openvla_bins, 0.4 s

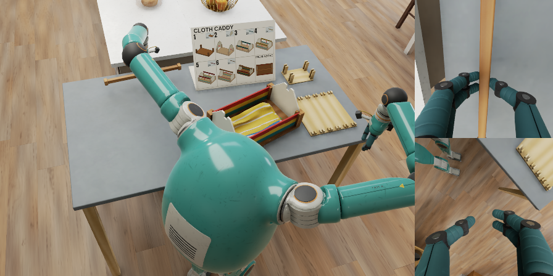R 585 18 1322, -3 61 79, 45 -70 56, 30, tips 0 -24 145, 12 23 146, -12 23 147. L -306 -318 1744, -6 63 78, 35 74 -57, 13, tips 0 16 145, 12 -14 146, -12 -14 146. Base. Camera 2090, 5 -64 -77

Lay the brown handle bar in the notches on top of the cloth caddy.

128 128 128 128 128 128 61 128 128 128 128 128 128 128 128 128 132 138 90 128 129 127 0 128 128 128 128 128 128 128 128 128 128 128 128
